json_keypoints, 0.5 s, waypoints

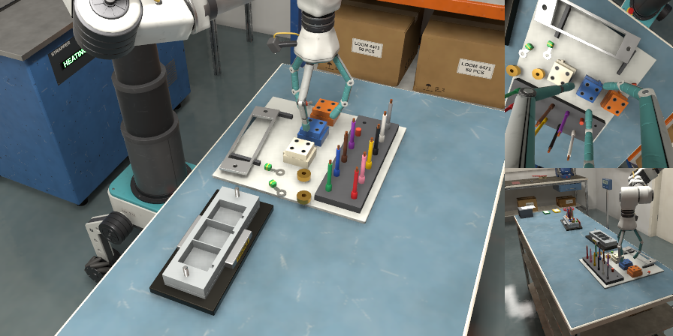R 529 -81 69, -1 -1 -100, -2 100 -1, 66, tips 0 -39 199, 34 20 199, -34 20 199. Base. Camera 868 -935 754, -37 64 -67, 89 46 -5
{"arm": {"points": [529.9, -79.9, 188.7, 530.2, -124.1, 69.2, 528.1, -38.2, 68.3], "thumb": [0.0, -39.3, 199.1], "index": [34.1, 19.7, 199.2], "middle": [-34.1, 19.7, 199.2]}, "base": [0.0, 0.0, 0.000]}

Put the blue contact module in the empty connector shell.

{"arm": {"points": [529.4, -79.4, 175.4, 530.7, -123.7, 55.6, 528.4, -36.3, 55.2], "thumb": [0.0, -40.2, 199.8], "index": [34.8, 20.1, 199.9], "middle": [-34.8, 20.0, 199.9]}}
